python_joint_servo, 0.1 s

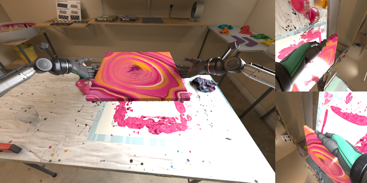R joints 72 65 -72 96 106 -27 123, 634 -193 223, 52 85 14, 43 -12 -90, 15, tips 69 88 87, 30 114 118, 5 122 125, -19 114 119, -43 97 103. L joints 58 61 -54 95 98 -33 124, 634 187 222, 50 -85 14, -43 -11 89, 16, tips 69 -87 87, 30 -114 118, 5 -122 125, -19 -115 119, -42 -97 103. Torso joints 279. Base. Head 0 38. Camera 126 -1 489, 73 0 -68, 0 -100 0
right.servo_j([1.260, 1.132, -1.255, 1.672, 1.855, -0.463, 2.148])
right.gripper.move(0.015)
right.move_thumb(0.069, 0.088, 0.087)
right.move_index(0.030, 0.114, 0.118)
right.move_middle(0.005, 0.122, 0.125)
right.move_ring(-0.019, 0.114, 0.119)
right.move_little(-0.043, 0.097, 0.103)
left.servo_j([1.016, 1.065, -0.941, 1.665, 1.713, -0.570, 2.171])
left.gripper.move(0.016)
left.move_thumb(0.069, -0.087, 0.087)
left.move_index(0.030, -0.114, 0.118)
left.move_middle(0.005, -0.122, 0.125)
left.move_ring(-0.019, -0.115, 0.119)
left.move_little(-0.042, -0.097, 0.103)
torso.move(0.279)
base.move(0.000, 0.000, 0.000)
head.move(-0.001, 0.663)

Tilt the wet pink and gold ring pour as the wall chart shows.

right.servo_j([1.258, 1.136, -1.254, 1.678, 1.857, -0.459, 2.151])
right.gripper.move(0.014)
right.move_middle(0.006, 0.119, 0.126)
right.move_little(-0.042, 0.096, 0.104)
left.servo_j([1.016, 1.066, -0.940, 1.671, 1.715, -0.571, 2.172])
left.gripper.move(0.014)
left.move_index(0.029, -0.113, 0.119)
left.move_middle(0.006, -0.119, 0.126)
left.move_little(-0.042, -0.097, 0.104)
base.move(-0.004, 0.006, 0.025)
